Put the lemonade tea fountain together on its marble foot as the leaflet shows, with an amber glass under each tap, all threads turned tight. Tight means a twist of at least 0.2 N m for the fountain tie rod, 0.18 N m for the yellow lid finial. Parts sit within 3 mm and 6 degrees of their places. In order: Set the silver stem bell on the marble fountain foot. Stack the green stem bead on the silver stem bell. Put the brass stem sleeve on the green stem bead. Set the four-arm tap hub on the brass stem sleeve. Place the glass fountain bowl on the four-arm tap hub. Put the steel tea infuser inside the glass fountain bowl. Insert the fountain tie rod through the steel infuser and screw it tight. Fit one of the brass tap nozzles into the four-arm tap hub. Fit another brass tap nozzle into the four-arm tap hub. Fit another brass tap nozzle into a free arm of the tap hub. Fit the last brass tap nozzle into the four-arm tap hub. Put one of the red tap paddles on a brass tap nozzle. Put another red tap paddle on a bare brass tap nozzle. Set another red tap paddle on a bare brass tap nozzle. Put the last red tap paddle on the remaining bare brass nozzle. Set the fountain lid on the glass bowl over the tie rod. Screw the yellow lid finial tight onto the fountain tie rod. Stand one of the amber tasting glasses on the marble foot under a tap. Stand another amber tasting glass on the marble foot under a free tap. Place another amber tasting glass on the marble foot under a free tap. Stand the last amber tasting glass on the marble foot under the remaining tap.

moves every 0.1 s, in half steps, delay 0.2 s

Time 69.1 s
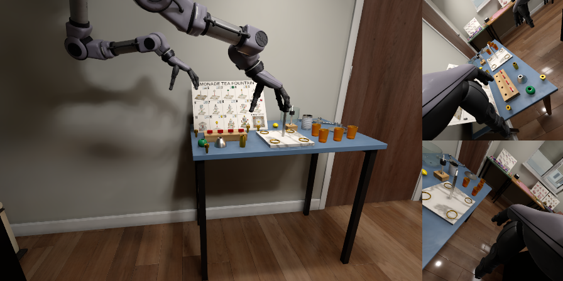C519 R552538446500600500599500512096t515488623i526605624m505606625r484606622l460602603e468458394 L469524508500600500401500488096t515512623i526395624m505394625r484394622l460398603e364479500

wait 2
Rr501490501l500498501
Rr504458494l505476507
Rr505436467l511447495
Rr504447447l512439468
Rr501475455l508459453
Rr500495477l502487464
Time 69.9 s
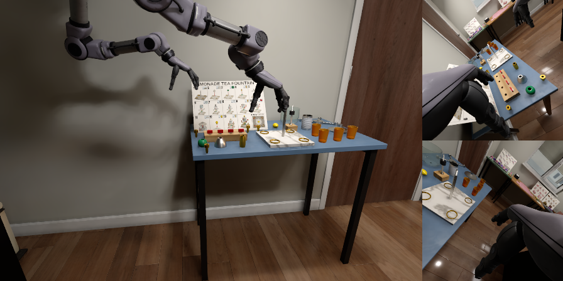C519 R552538446500600500599500512096t515488623i526605624m505606625r487565615l466577610e468458394 L469524508500600500401500488096t515512623i526395624m505394625r484394622l460398603e364479500

Rr500499493l499501484
Rr500500495l500501494
Rl500500496
R503502495500502497500
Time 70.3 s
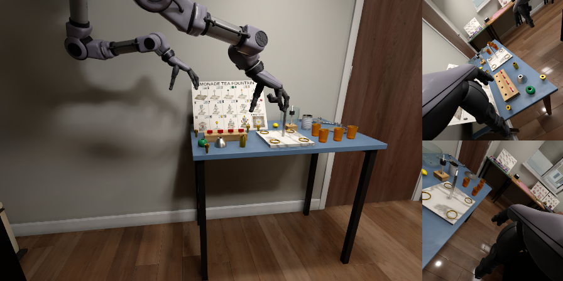C519 R552538446500600500599500512096t515488623i526605624m505606625r489539570l473537564e468458394 L469524508500600500401500488096t515512623i526395624m505394625r484394622l460398603e364479500

R510504487501504494500
R515506477498508491500
R520506468497510487500
R524508460498512481500
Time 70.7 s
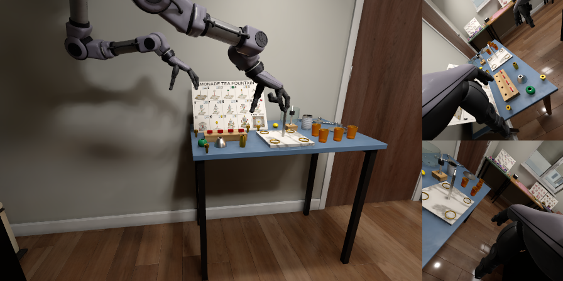C519 R553538445502600500599498510096t515488623i526605624m505606625r489540566l473537560e468458394 L469524508500600500401500488096t515512623i526395624m505394625r484394622l460398603e364479500

R526510450498514478500
R531508443500514474500
R535506435500514472500
R532504432500514469500
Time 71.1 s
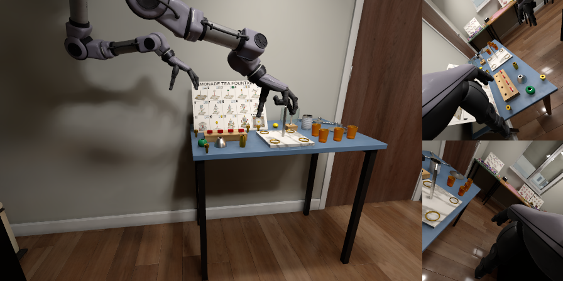C519 R558539437514599498599487502096t515488623i526605624m505606625r489540566l473537560e465462392 L469524508500600500401500488096t515512623i526395624m505394625r484394622l460398603e364479500

R533498427499512464500
R526494424501508463500
R521490421502506462500
R513488422502502462500
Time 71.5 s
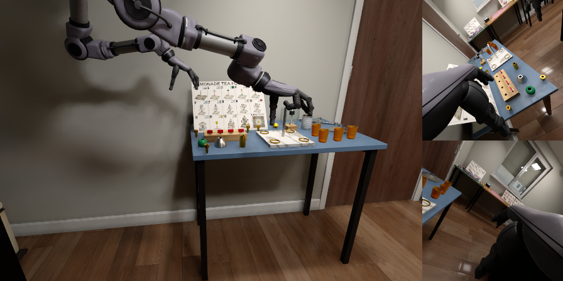C519 R566540423535594496593465493096t515488623i526605624m505606625r489540566l473537560e461468388 L469524508500600500401500488096t515512623i526395624m505394625r484394622l460398603e364479500

R506484425501496463500
R499482426501490466500
R489480429502486470500
R480480434501482476500
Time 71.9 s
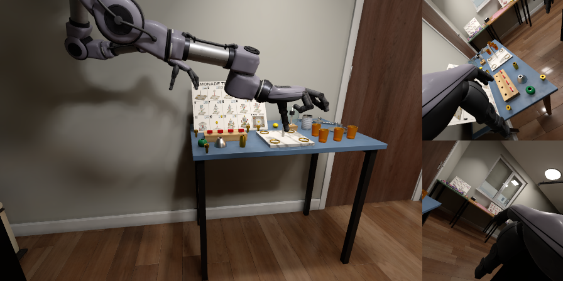C519 R570537406559581497581441491096t515488623i526605624m505606625r489540566l473537560e453476382 L469524508500600500401500488096t515512623i526395624m505394625r484394622l460398603e364479500

R467484441500478482500e442532467
R458486449502476490500e441530468
R449490457504474499500e438528468
R444492463508476509500e440522471
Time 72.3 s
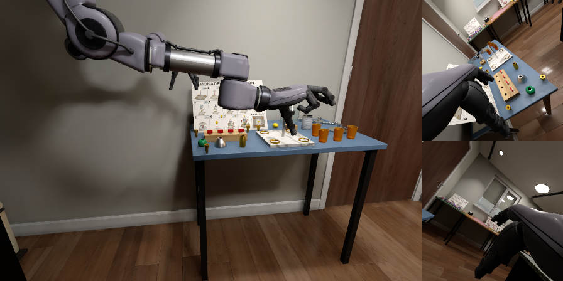C519 R567533393572569506570428501096t515488623i526605624m505606625r489540566l473537560e442484375 L469524508500600500401500488096t515512623i526395624m505394625r484394622l460398603e364479500

R441498468510480518500
R439502470512486527500
R438508471514492533500
R438508468514500535500
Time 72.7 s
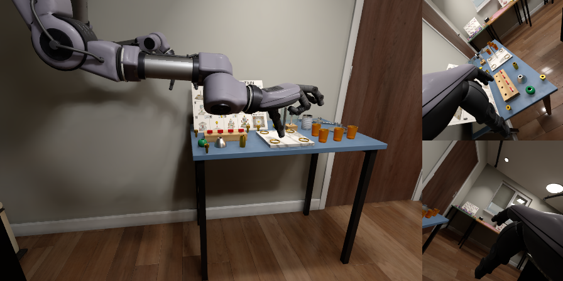C519 R553532385563574523574434510096t515488623i526605624m505606625r489540566l473537560e426490367 L469524508500600500401500488096t515512623i526395624m505394625r484394622l460398603e364479500

R438508465513508538500
R439506460512514540500
R440504456512522540500
R445500452511528535500
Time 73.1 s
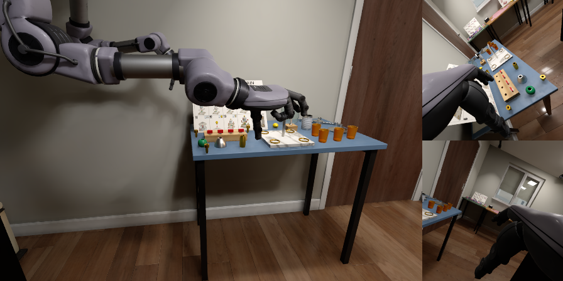C519 R541534379545584530587452505096t515488623i526605624m505606625r489540566l473537560e419491364 L469524508500600500401500488096t515512623i526395624m505394625r484394622l460398603e364479500

R448496449508532532500
R450492448506536529500
R453490448505538525500
R457488450504538520500
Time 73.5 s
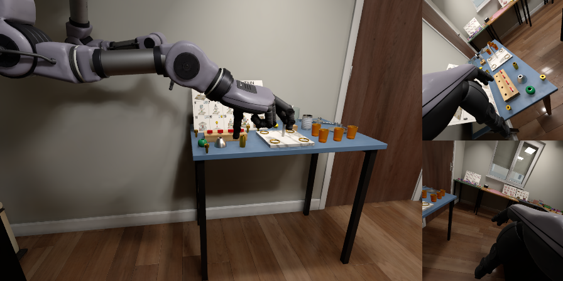C519 R528534370528591530596476485096t515488623i526605624m505606625r489540566l473537560e411492362 L469524508500600500401500488096t515512623i526395624m505394625r484394622l460398603e364479500

R462486454503536516500
R469486458502532512500
R471486462502530509500
R476488468501526507500
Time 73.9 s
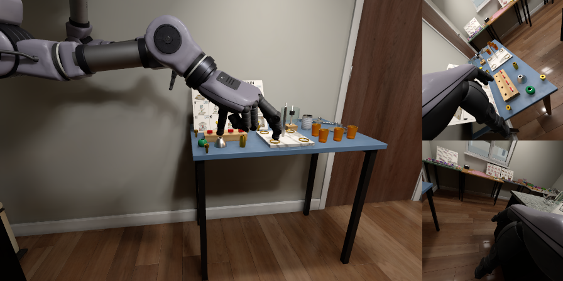C519 R519532359521594527591491459096t515488623i526605624m505606625r489540566l473537560e405492360 L469524508500600500401500488096t515512623i526395624m505394625r484394622l460398603e364479500

R480488475501522504500
R484490480500518503500
R489494486498512501500
R495496494
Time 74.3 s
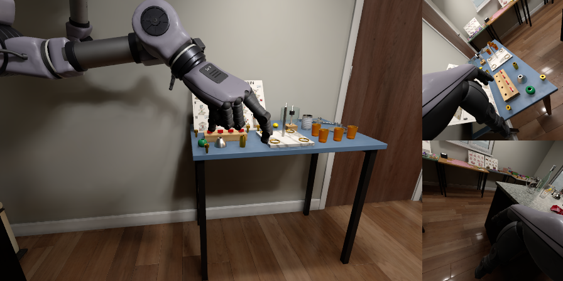C519 R513529352522595524581496442096t515488623i526605624m505606625r489540566l473537560e401491359 L469524508500600500401500488096t515512623i526395624m505394625r484394622l460398603e364479500

hold
R500500500
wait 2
B500500501
B500498505
B500496511
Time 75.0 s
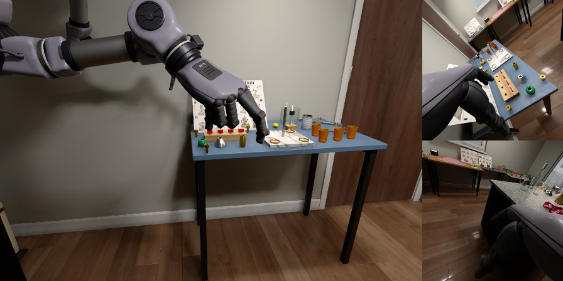C519 R511528350522595522578496438096t515488623i526605624m505606625r489540566l473537560e400491359 L469524508500600500401500488096t515512623i526395624m505394625r484394622l460398603e364479500

B500493519
B500490526
B500487533
B501485539
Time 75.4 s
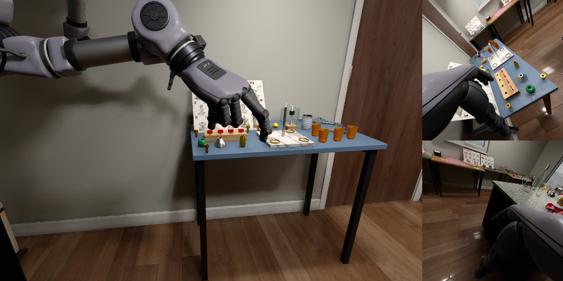C519 R514528352521595523581496441096t515488623i526605624m505606625r489540566l473537560e403491356 L466524509500600500401500485096t515512623i526395624m505394625r484394622l460398603e360479496

B501483546
B501481551
B501478557
B501477562
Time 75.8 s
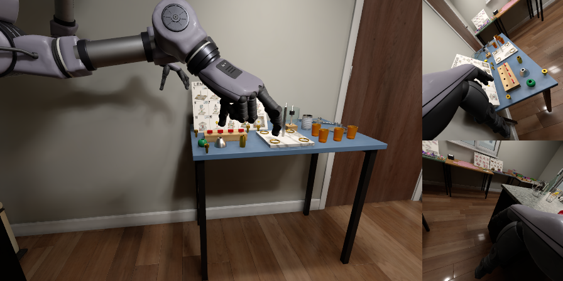C519 R521528360519595525586496449096t515488623i526605624m505606625r489540566l473537560e409491353 L456524510500600500403500475096t515512623i526395624m505394625r484394622l460398603e353479488

B501475568
B501473573
B502471576
B502470579
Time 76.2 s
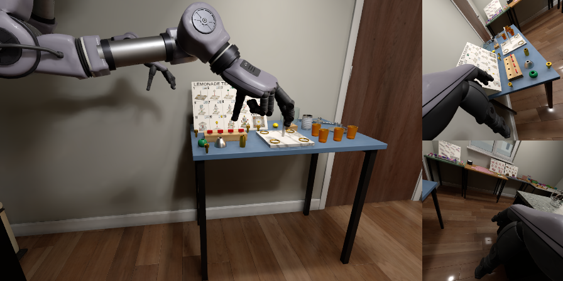C519 R530528374514595528594496466096t515488623i526605624m505606625r489540566l473537560e421491347 L440524510500600500409500458096t515512623i526395624m505394625r484394622l460398603e342479470

B502469583
B502468585
B503468586
B503467588
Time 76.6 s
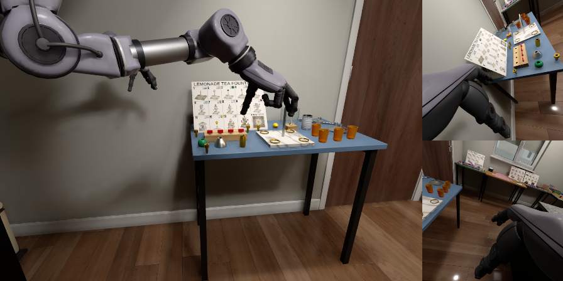C519 R538528394508595530599496488096t515488623i526605624m505606625r489540566l473537560e438491343 L419524506500600500421500438096t515512623i526395624m505394625r484394622l460398603e333479445

B502468587
B502467589
B502468587
B503467587
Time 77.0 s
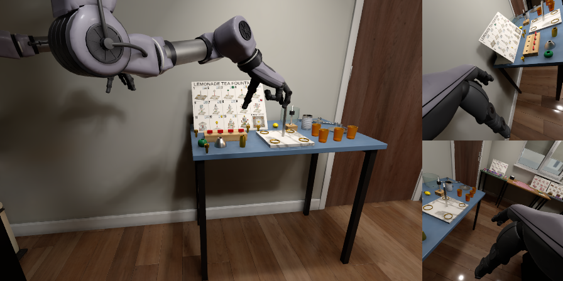C519 R541528418500595531599496513096t515488623i526605624m505606625r489540566l473537560e457491343 L398524496500600500440500420096t515512623i526395624m505394625r484394622l460398603e330479415

B502468584
B502469582
B502471578
B502472575
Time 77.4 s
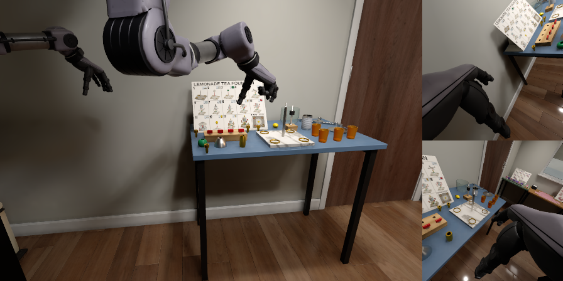C519 R538528441492595530593496538096t515488623i526605624m505606625r489540566l473537560e476491348 L380524482500600500461500408096t515512623i526395624m505394625r484394622l460398603e335479386

B502473573
B501475568
B501477561
B501479557
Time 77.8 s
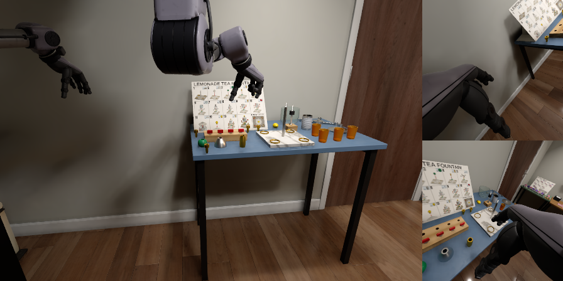C519 R530528463485595527580496559096t515488623i526605624m505606625r489540566l473537560e493491359 L366524463500600500485500401096t515512623i526395624m505394625r484394622l460398603e347479357

B501480552
B501483546
B500486538
B500488532
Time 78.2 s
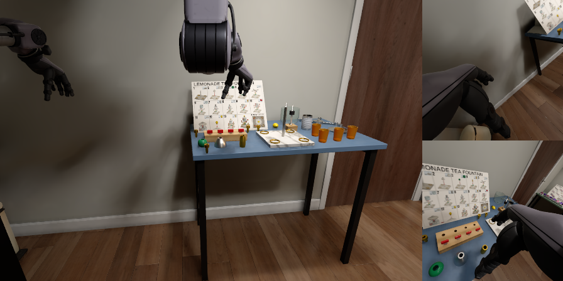C519 R522528475481595524571496570096t515488623i526605624m505606625r489540566l473537560e500491365 L361524451500600500500500400096t515512623i526395624m505394625r484394622l460398603e356479346

B500490526
B500493519
B500496511
hold
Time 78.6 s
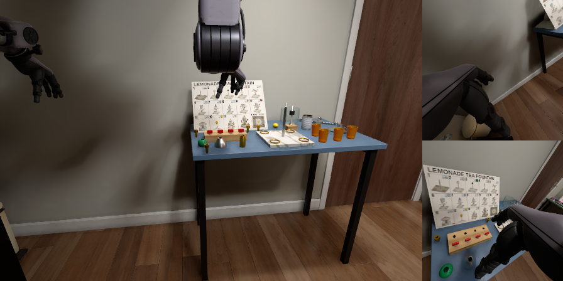C519 R516528482479595522563496577096t515488623i526605624m505606625r489540566l473537560e506491371 L358524442500600500510500401096t515512623i526395624m505394625r484394622l460398603e364479336

hold
hold
hold
R500504500
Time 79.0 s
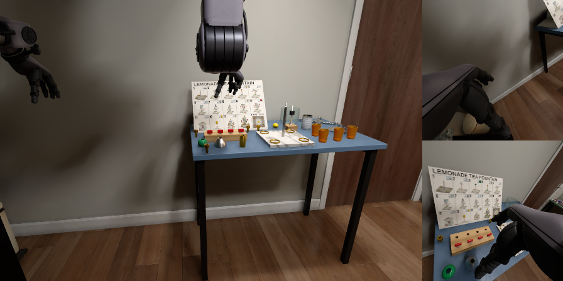C519 R515528483478595522562496578096t515488623i526605624m505606625r489540566l473537560e506491372 L357524441500600500512500401096t515512623i526395624m505394625r484394622l460398603e365479335

R498522501500504500500t500503501i500497501m500496500
R497546500500508500500t500507501i499493501m500493500
R494574499500512500500t500510501i499490501m500490500
R494598499500516500500t500511501i499489500m500489500
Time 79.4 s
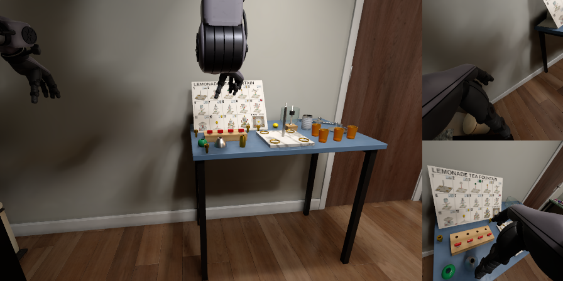C519 R515530483478595522563496578096t515488623i526605625m505606625r489540566l473537560e506491371 L357524441500600500511500401096t515512623i526395624m505394625r484394622l460398603e365479335

R492612499500520500500t500504501i500499500m500498500
R492610499500520500500t500518501i500493501m500491500r500500498l500500498
R492612499500518500500t500502500i500499500m500498500r500500499l500500499
R493606501501518502500t500500499m500496500r500501500l500501500
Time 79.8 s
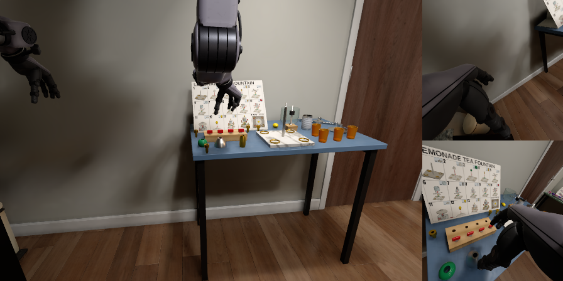C519 R514551483481595525572496569081t515499625i525595626m505595625r489540566l473537560e502491375 L357524441500600500511500401096t515512623i526395624m505394625r484394622l460398603e365479335

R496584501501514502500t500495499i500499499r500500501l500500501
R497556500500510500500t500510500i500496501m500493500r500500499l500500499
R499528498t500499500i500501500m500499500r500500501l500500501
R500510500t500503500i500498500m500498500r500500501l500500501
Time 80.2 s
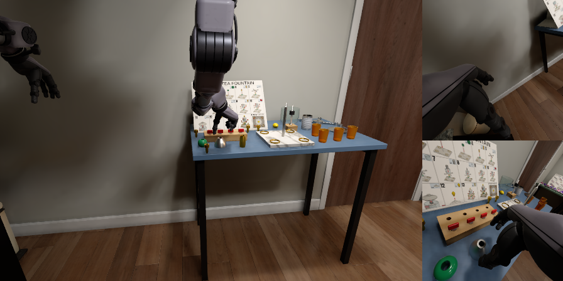C519 R513569483484595527579496561074t515503625i525592626m505591625r489540566l473538559e502492381 L357524441500600500511500401096t515512623i526395624m505394625r484394622l460398603e365479335

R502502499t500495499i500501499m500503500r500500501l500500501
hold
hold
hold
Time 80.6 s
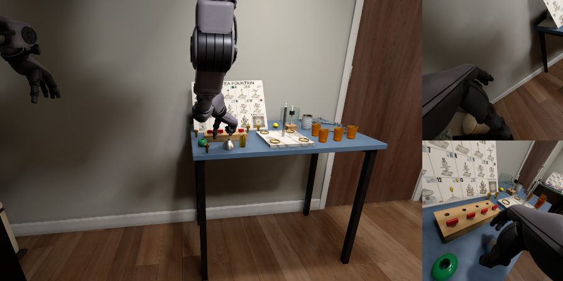C519 R513573483484595527580496559068t515506625i524589626m505588625r489540566l473538560e502492384 L357524441500600500511500401096t515512623i526395624m505394625r484394622l460398603e365479335

Rt500499500
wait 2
R503492497500506500500
R506482495500514500500
R508470491500524500500
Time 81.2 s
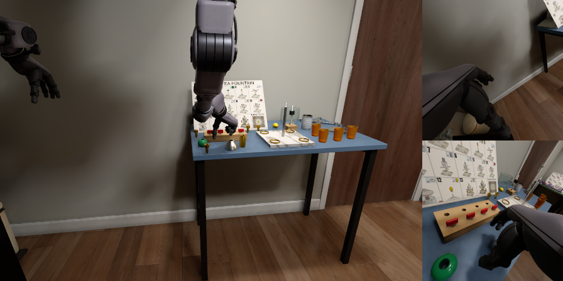C519 R513573483485595527581496559072t515503624i524590625m505590625r489540566l473538560e502492383 L357524441500600500511500401096t515512623i526395624m505394625r484394622l460398603e365479335

R513460487500530500500
R514452486500536500500
R516448485500538500500
R514448483500538500500
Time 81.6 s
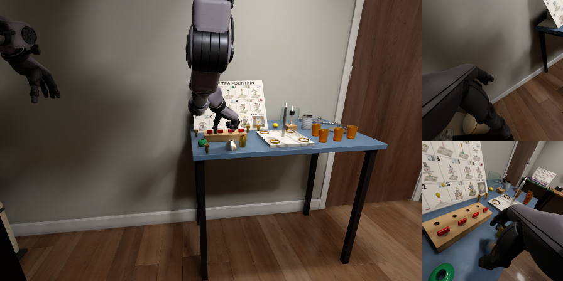C519 R516565481490595530591497540072t515503624i524590625m505590625r489540566l473538560e499491380 L357524441500600500511500401096t515512623i526395624m505394625r484394622l460398603e365479335

R516450485500540500500
R517448486499540498500
R515446487499540498500
R514448486500540500500
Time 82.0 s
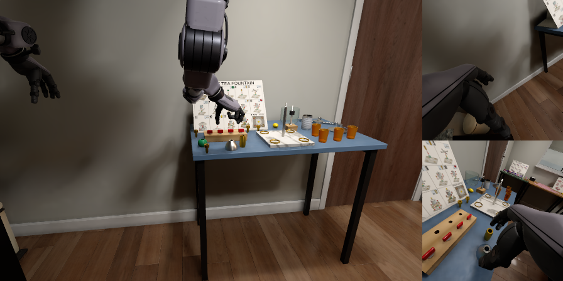C519 R519555478498595531599497517072t515503624i524590625m505590625r489540566l473538560e496491379 L357524441500600500511500401096t515512623i526395624m505394625r484394622l460398603e365479335

R514448486500538500500
R515448487499538498500
R515448487499540498500
R514452489500536500500
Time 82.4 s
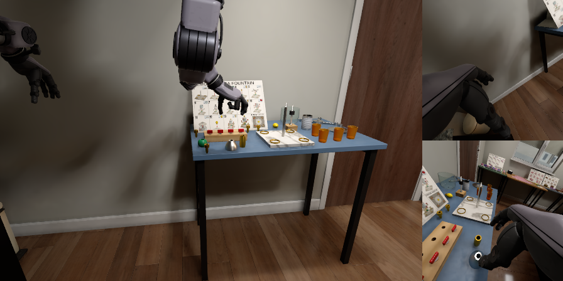C519 R522544474506595531599497489072t515503624i524590625m505590625r489540566l473538560e493491381 L357524441500600500511500401096t515512623i526395624m505394625r484394622l460398603e365479335

R514456489498534501500
R511466491498526501500
R506480495499516498500
R503492497
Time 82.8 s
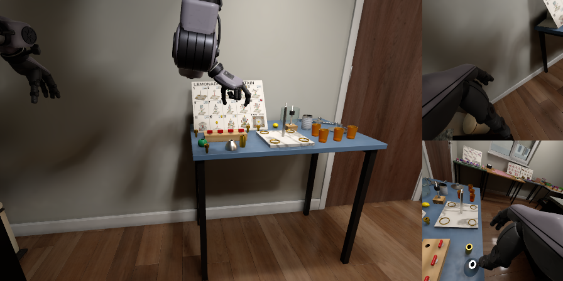C519 R526534472514595528593497464072t515503624i524590625m505590625r489540566l473538560e492490386 L357524441500600500511500401096t515512623i526395624m505394625r484394622l460398603e365479335

hold
R501500502500500500500
R500500500
hold
R500508500e500508500 L500508500e500508500
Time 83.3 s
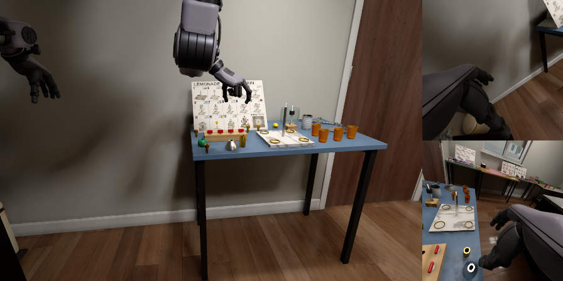C519 R526533471515595527591497460072t515503624i524590625m505590625r489540566l473538560e492490387 L357524441500600500511500401096t515512623i526395624m505394625r484394622l460398603e365479335

R500520500e500520500 L500520500e500520500
R500534500e500534500 L500534500e500534500
R500544500e500542500 L500544500e503542500
R500554500e502544499 L500554500e506546501
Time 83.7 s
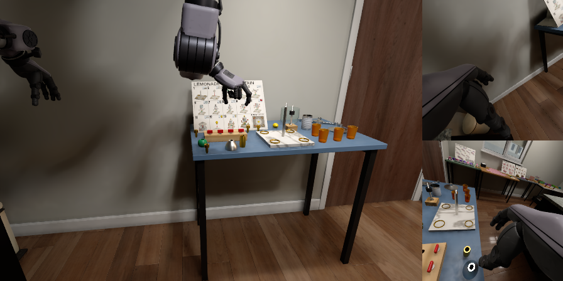C519 R526537471515595527591497460072t515503624i524590625m505590625r489540566l473538560e492494387 L357528441500600500511500401096t515512623i526395624m505394625r484394622l460398603e365483336

R500550500e500544500 L500550500e504544499
R500548500e500544500 L500546500e503544500
R500542500e500542500 L500542500e500542500
R500542500e500542500 L500542500e500542500
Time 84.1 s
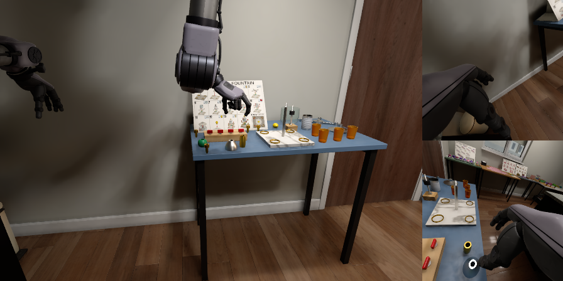C519 R526546471515595527592496460072t515503624i524590625m505590625r489540566l473538560e493501387 L357537441500600500512500401096t515512623i526395624m505394625r484394622l460398603e366490336

R500540500e500542500 L500540500e500542500
R500540500e500542500 L500538500e497542500
R500542500e500544500 L500542500e499544498
R500542500e500544500 L500542500e500544500
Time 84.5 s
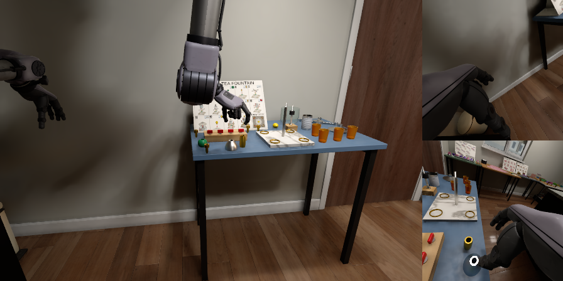C519 R526556471515595527592497460072t515503624i524590625m505590625r489540566l473538560e493512387 L357547441500600500512500401096t515512623i526395624m505394625r484394622l460398603e366501336

R500544500e500544500 L500546500e500544500
R500538500e499542498 L500538500e497542500
R500528500e497542500 L500528500e492538499
R499514498 L500512500
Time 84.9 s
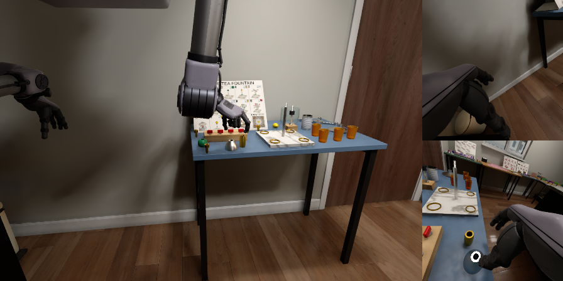C519 R526564471515595527592497460072t515503624i524590625m505590625r489540566l473538560e493519387 L357555441500600500511500401096t515512623i526395624m505394625r484394622l460398603e366508336

hold
hold
hold
L500502500
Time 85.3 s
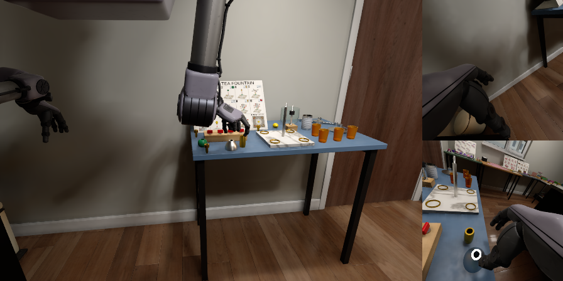C519 R526567471515595527591497460072t515503624i524590625m505590625r489540566l473538560e492524387 L357557441500600500511500401096t515512623i526395624m505394625r484394622l460398603e365513335

hold
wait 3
R493512511
R486526521
R480540529
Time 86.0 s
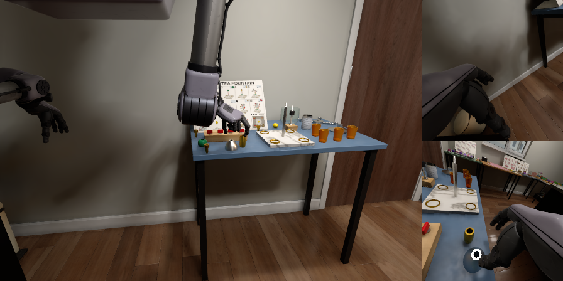C519 R526567471515595527591497460072t515503624i524590625m505590625r489540566l473538560e492524387 L357558441500600500511500401096t515512623i526395624m505394625r484394622l460398603e365513335

R482546528
R488550517
R495550507
R500544500
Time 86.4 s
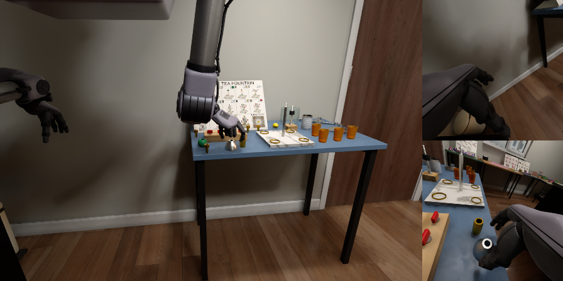C519 R523575477516595527591496460072t515503624i524590625m505590625r489540566l473538560e491523393 L357558441500600500511500401096t515512623i526395624m505394625r484394622l460398603e365513335

R500534500
R500520500
hold
R500502500
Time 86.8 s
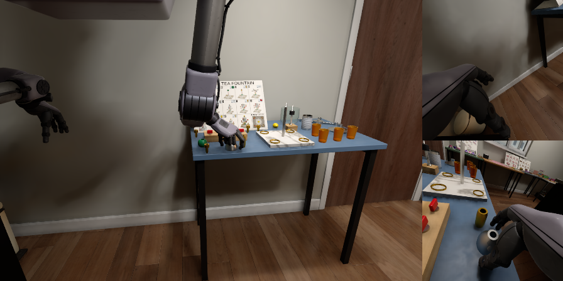C519 R522584477516595527591496460072t515503624i524590625m505590625r489540566l473538560e492523395 L357558441500600500511500401096t515512623i526395624m505394625r484394622l460398603e365513335

hold
hold
R500502500
R500504500
R500504500
